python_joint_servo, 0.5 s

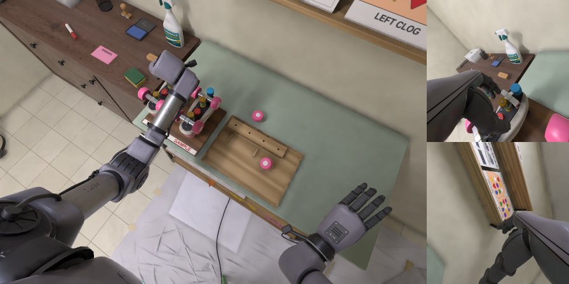R joints -26 0 136 123 21 -151, 444 -256 299, 75 -49 -44, 58 16 80, 96, tips 15 -12 123, 26 105 124, 5 106 125, -16 106 122, -40 102 103. L joints 21 13 85 -21 -85 60, 552 450 202, 5 1 -100, -44 -90 -3, 57, tips 15 -12 124, 24 -84 125, 5 -83 125, -11 -40 66, -27 -38 59. Torso joints 602. Base. Head 33 69. Camera 207 30 869, 30 20 -93, 54 -84 0
right.servo_j([-0.461, 0.007, 2.373, 2.154, 0.365, -2.636])
right.gripper.move(0.096)
right.move_thumb(0.015, -0.012, 0.123)
right.move_index(0.026, 0.105, 0.124)
right.move_middle(0.005, 0.106, 0.125)
right.move_ring(-0.016, 0.106, 0.122)
right.move_little(-0.040, 0.102, 0.103)
left.servo_j([0.366, 0.219, 1.489, -0.361, -1.484, 1.049])
left.gripper.move(0.057)
left.move_thumb(0.015, -0.012, 0.124)
left.move_index(0.024, -0.084, 0.125)
left.move_middle(0.005, -0.083, 0.125)
left.move_ring(-0.011, -0.040, 0.066)
left.move_little(-0.027, -0.038, 0.059)
torso.move(0.602)
base.move(0.000, 0.000, 0.000)
head.move(0.575, 1.201)

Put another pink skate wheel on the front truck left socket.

right.servo_j([-0.460, 0.006, 2.373, 2.154, 0.365, -2.636])
left.servo_j([0.111, 0.259, 1.893, -0.071, -1.315, 0.680])
left.gripper.move(0.060)
left.move_thumb(0.015, -0.009, 0.124)
left.move_index(0.024, -0.084, 0.126)
left.move_middle(0.005, -0.085, 0.126)
left.move_ring(-0.012, -0.040, 0.065)
head.move(0.572, 1.200)
